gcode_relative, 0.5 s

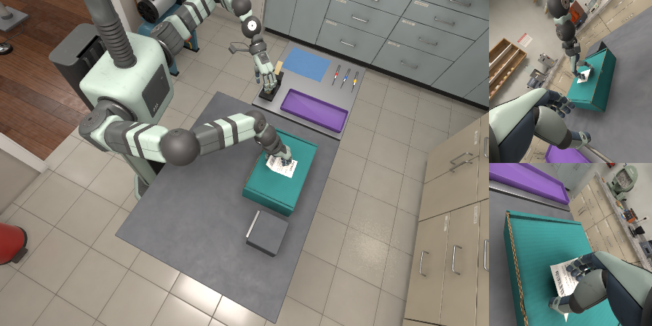R 588 -31 105, -16 -6 -99, 92 36 -17, 51, tips 13 6 104, 17 69 105, 3 70 105, -11 69 102. L 457 205 213, 14 -12 -98, -73 66 -18, 47, tips 13 -10 105, 18 -69 105, 3 -70 105, -11 -70 102. Base. Camera 562 -491 929, -9 44 -89, 95 30 5

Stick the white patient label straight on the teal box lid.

T1 G91 G1 X-9.2 Y-2.9 Z0.6 A1.0 B-2.0 C-0.1 S66.4
T1 M100 (thumb) -0.1 -4.1 -0.1
T1 M100 (index) 0.2 3.2 0.4
T1 M100 (middle) 1.1 6.3 -0.2
T1 M100 (ring) -0.1 3.6 0.1
T2 G91 G1 X0.0 Y0.0 Z0.0 A0.0 B0.0 C0.0 S47.1
